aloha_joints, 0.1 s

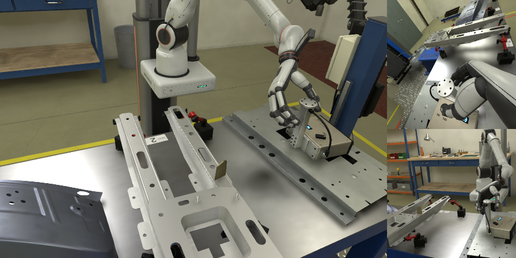R joints -32 22 106 127 -54 23, 722 212 898, 77 26 -58, 10 -95 -29, 74, tips 22 20 176, 30 113 178, 5 116 178, -18 116 172, -39 116 155. Torso joints 390. Camera 1298 -472 1373, -74 36 -57, 41 91 6
[-0.564, 0.378, 1.849, 2.214, -0.948, 0.408, 0.54, 0.022, 0.020, 0.176, 0.030, 0.113, 0.178, 0.005, 0.116, 0.178, -0.018, 0.116, 0.172, -0.039, 0.116, 0.155, 0.390]

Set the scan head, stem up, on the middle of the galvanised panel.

[-0.591, 0.302, 1.913, 2.242, -0.978, 0.412, 0.53, 0.022, 0.020, 0.176, 0.030, 0.113, 0.178, 0.005, 0.114, 0.178, -0.018, 0.115, 0.172, -0.039, 0.117, 0.155, 0.390]
